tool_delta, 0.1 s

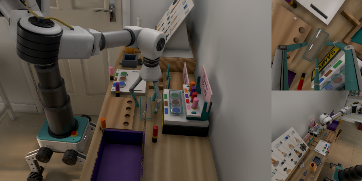R 60 618 707, 0 100 0, 100 0 -1, 77, tips 0 -45 199, 39 23 200, -39 22 200. Base. Camera 1486, 1 61 79, 100 -1 0

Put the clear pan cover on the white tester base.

R500500512500500500490t500505501i496497500m505497500 B500500500
